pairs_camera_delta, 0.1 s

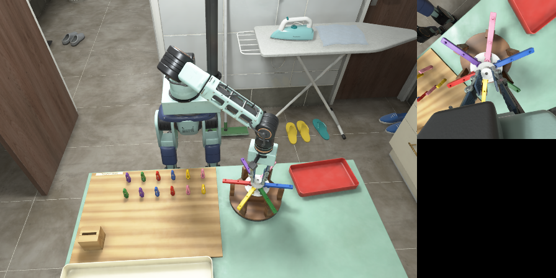R 192 151 1188, 2 68 73, 96 20 -21, 27. Base. Camera 1131, -2 -67 -74

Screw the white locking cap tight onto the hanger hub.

position x=+0 y=+0 z=+0 rotation rx=+0.0 ry=+0.8 rz=+0.8 grip=-27 | base forward=+0 left=+0 turn_left=+0.0
